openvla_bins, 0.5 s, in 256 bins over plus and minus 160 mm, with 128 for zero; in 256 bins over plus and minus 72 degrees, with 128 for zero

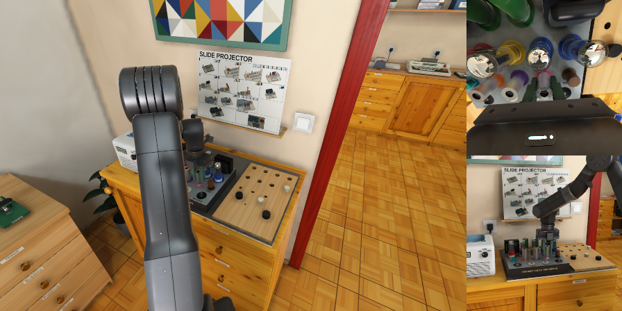R -141 90 902, 0 81 58, 89 27 -37, 26. Base. Camera 689, 0 -81 -58

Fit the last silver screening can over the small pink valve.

128 133 132 128 128 128 0 128 128 128
